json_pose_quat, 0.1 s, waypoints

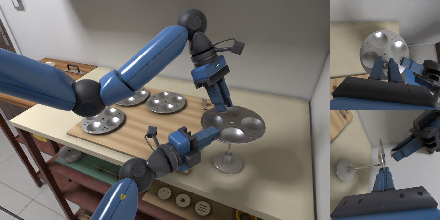R 553 -142 160, 99 -13 0, 0 0 100, 3. L 621 -121 206, 6 -47 -88, -99 -13 0, 21. Base. Camera 188 -410 550, 51 64 -57, 75 -66 -7
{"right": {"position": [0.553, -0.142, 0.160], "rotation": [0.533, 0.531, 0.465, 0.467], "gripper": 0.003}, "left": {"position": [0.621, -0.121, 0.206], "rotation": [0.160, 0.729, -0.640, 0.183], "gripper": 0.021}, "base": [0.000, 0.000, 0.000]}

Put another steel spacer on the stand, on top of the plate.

{"right": {"position": [0.552, -0.144, 0.154], "rotation": [0.531, 0.531, 0.466, 0.468], "gripper": 0.000}, "left": {"position": [0.622, -0.121, 0.207], "gripper": 0.000}, "base": [0.000, 0.000, 0.001]}
